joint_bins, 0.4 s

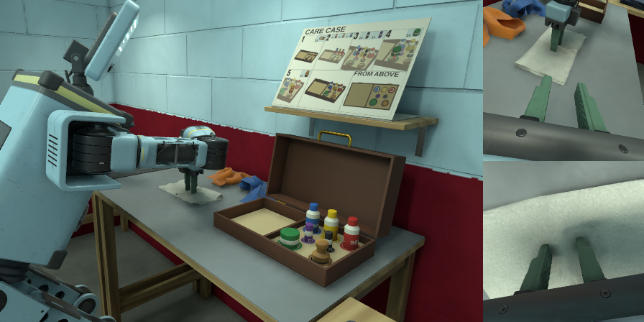R joints 113 10 -89 83 -98 88 74, 523 6 14, 0 1 -100, -2 -100 -1, 32. L joints 115 84 -99 117 -26 42 -87, 445 249 115, 20 -91 -37, -98 -21 -2, 31. Torso joints 349. Base. Camera -225 -1090 477, 66 71 -25, 74 -68 3

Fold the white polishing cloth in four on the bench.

128 129 128 129 128 128 128 75 128 128 128 128 128 128 128 72 128 128 128 128
